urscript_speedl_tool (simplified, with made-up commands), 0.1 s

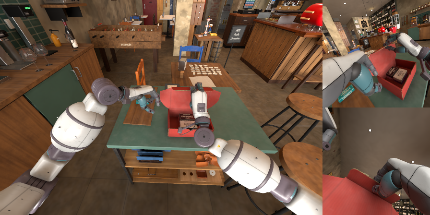R 169 361 531, 4 14 99, 0 -99 14, 0, tips 22 49 153, 31 66 155, 6 67 154. L -33 416 461, 43 90 5, -54 30 -79, 15, tips 22 -32 153, 23 -81 154, 8 -55 92. Head 15 42. Camera 1404, 0 67 74, 100 0 0

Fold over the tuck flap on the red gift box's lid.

right: speedl(in_tool([0.005, -0.036, 0.044, -0.23, 0.00, 0.03]), a=5)
right: rq_move(255)
right: set_thumb([0.000, 0.000, 0.000])
right: set_index([0.000, 0.000, 0.000])
right: set_middle([0.000, 0.000, 0.000])
left: speedl(in_tool([-0.019, 0.006, -0.019, 0.01, 0.07, -0.13]), a=5)
left: rq_move(222)
left: set_thumb([0.000, 0.000, 0.000])
left: set_index([-0.006, -0.010, 0.007])
left: set_middle([0.000, 0.000, 0.000])
set_head([0.00, 0.00])
